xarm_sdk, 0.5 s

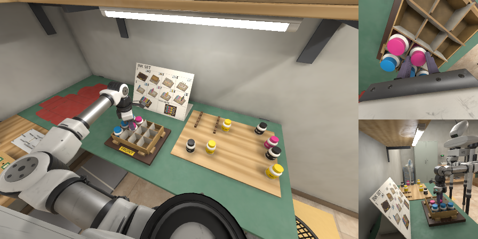R 639 380 99, -1 -1 -100, -82 -58 1, 35. Base. Head 14 46. Camera 248 19 622, 68 17 -72, 24 -97 0
arm.set_servo_cartesian([638.9, 379.5, 98.9, 179.6, -0.1, -54.7])
arm.set_gripper_position(271)
base.move(0.0, 0.0, 0.0)
head.move(13.8, 45.8)

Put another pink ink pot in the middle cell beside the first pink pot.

arm.set_servo_cartesian([638.8, 379.6, 98.1, 179.6, -0.1, -54.7])
arm.set_gripper_position(418)
base.move(0.0, 0.1, 0.0)
